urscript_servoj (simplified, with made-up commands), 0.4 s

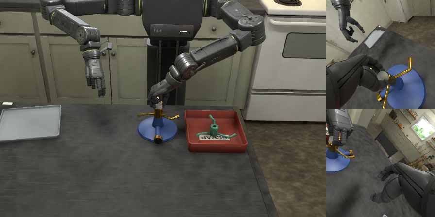R joints 95 77 -101 122 -112 52 -146, 485 -281 937, 0 0 -100, 95 31 0, 45, tips 12 10 105, 20 68 105, 5 69 106, -8 33 55, -18 32 50. L joints 92 19 -109 89 111 -40 -32, 485 -58 875, 0 2 -100, 0 100 2, 20, tips 14 -23 104, 20 -56 105, 5 -56 105, -8 -35 48, -18 -35 43. Torso joints 681. Base. Camera 1593 -93 1608, -83 4 -56, 2 100 4
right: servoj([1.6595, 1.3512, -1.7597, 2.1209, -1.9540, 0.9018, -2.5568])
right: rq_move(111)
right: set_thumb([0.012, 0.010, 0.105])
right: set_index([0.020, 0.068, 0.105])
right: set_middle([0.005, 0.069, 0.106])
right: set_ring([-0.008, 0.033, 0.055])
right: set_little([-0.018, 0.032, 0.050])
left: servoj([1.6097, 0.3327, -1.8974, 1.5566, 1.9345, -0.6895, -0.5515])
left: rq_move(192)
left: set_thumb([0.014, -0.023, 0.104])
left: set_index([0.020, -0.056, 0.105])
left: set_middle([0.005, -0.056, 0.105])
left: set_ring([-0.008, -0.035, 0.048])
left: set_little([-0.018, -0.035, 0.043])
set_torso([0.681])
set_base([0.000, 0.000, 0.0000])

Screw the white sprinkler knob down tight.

right: servoj([1.6571, 1.3522, -1.7612, 2.1228, -1.9586, 0.8998, -2.5539])
right: rq_move(110)
right: set_thumb([0.013, 0.010, 0.105])
right: set_index([0.019, 0.069, 0.105])
right: set_middle([0.005, 0.069, 0.105])
left: servoj([1.4851, 0.2597, -1.7286, 1.3207, 2.1283, -1.0458, -1.1559])
left: rq_move(236)
left: set_thumb([0.014, -0.025, 0.104])
left: set_index([0.020, -0.055, 0.105])
left: set_middle([0.005, -0.055, 0.105])
left: set_little([-0.018, -0.035, 0.042])
set_torso([0.682])
